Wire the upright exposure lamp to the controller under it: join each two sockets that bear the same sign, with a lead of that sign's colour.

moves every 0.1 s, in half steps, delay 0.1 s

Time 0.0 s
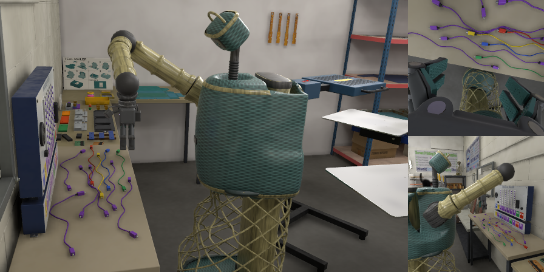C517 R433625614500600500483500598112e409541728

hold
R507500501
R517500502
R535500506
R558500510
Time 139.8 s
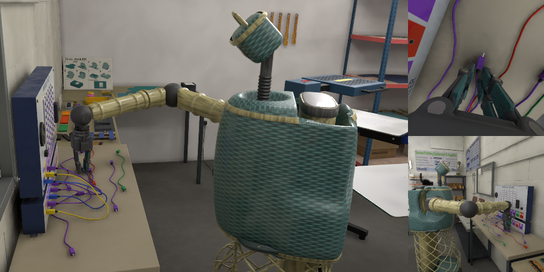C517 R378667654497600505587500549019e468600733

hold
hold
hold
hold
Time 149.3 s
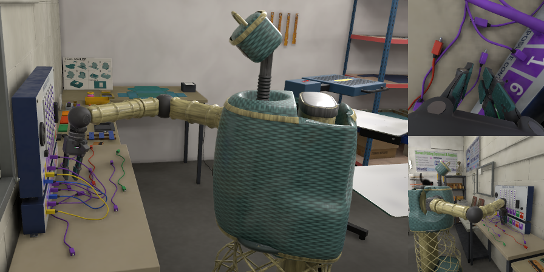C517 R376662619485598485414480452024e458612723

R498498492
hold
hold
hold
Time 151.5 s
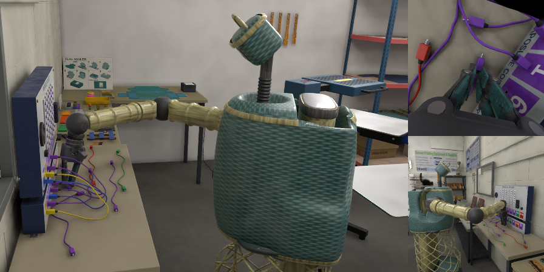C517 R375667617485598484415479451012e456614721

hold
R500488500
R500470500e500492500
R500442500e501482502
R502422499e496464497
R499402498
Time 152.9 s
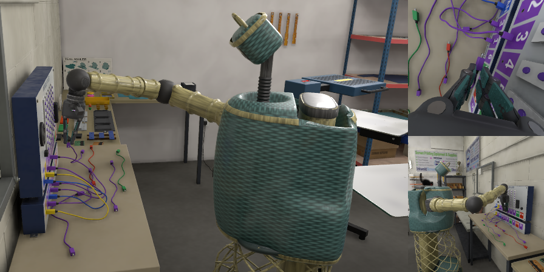C517 R375626630485598490402483486012e461594726

R503542569498566492500e532512535
R503548569498566492500e531514533
R502548567496566493500e530516531
R500548564494566494500e530524531
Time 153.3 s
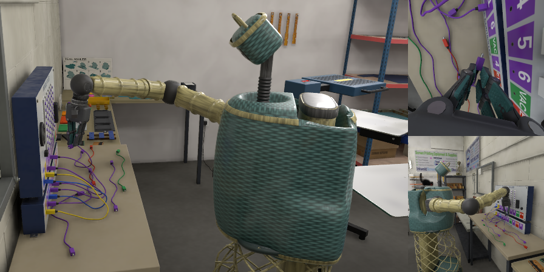C517 R375635645487599495407490535012e468597733

R502550563494566494500e528522528
R500550564495566496500e527524526
R498548560494566497500e530522527
R497548558494566497500e529522525
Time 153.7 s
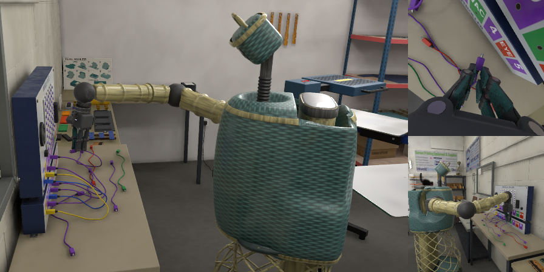C517 R375646658488599496434495575012e474602739

R493548556494562497500e525524521
R475542538496550500500
R462534518496534502500
R464520501498516501500
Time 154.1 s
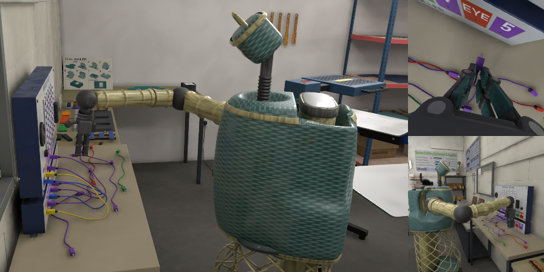C517 R372656669488599496470500595012e475606740

R475508495
R486502496
R494500497
hold
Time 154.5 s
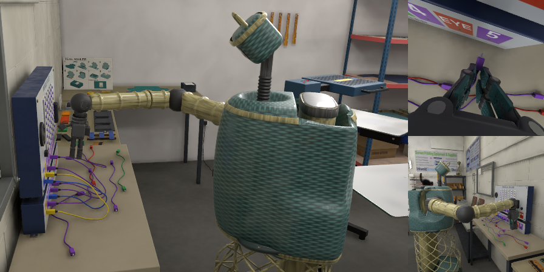C517 R367658668488599496474501597012e473606738

hold
hold
hold
hold
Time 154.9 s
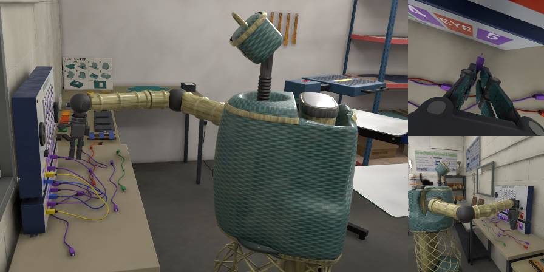C517 R367658668488599496474501597012e473606738

hold
R487498498500504500500e492506493
R475498495501506502500
R474500493
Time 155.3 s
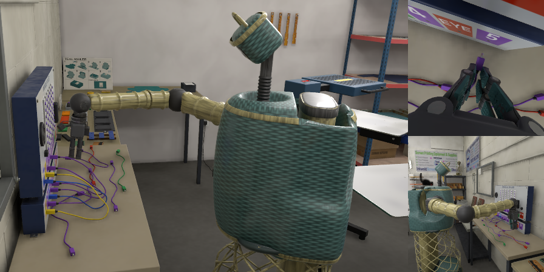C517 R366658668488599496475501597012e472607738

R479498495
R486498494
R488498495
R489498497
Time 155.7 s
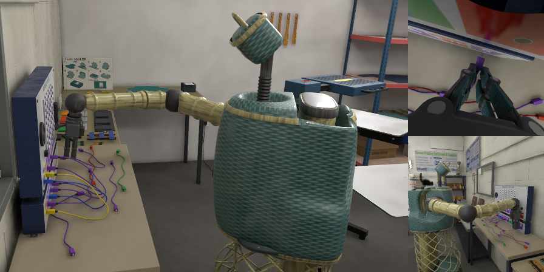C517 R361658667487599497477500597012e469606734

R492496498
R491496496499500503500
R488496495
R486496494
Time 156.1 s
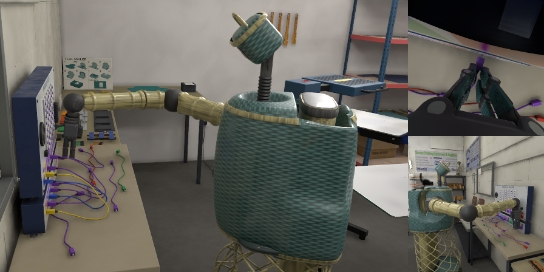C517 R360658667488599497477500597012e468606734

R486496494500500504500
R486496494
hold
hold
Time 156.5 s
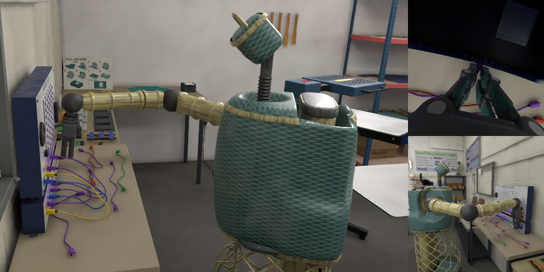C517 R358658667488599497477500597012e467606732

R499498498
R506500499
Re509510509
hold
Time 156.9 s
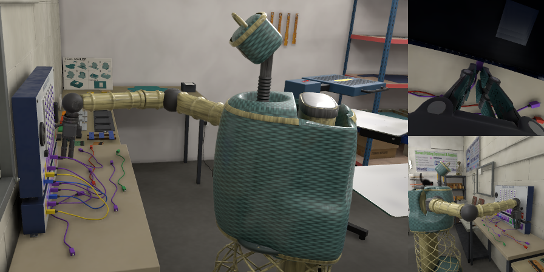C517 R358658666486599497477500597012e468606734

hold
hold
R502498499500500500500
hold
hold
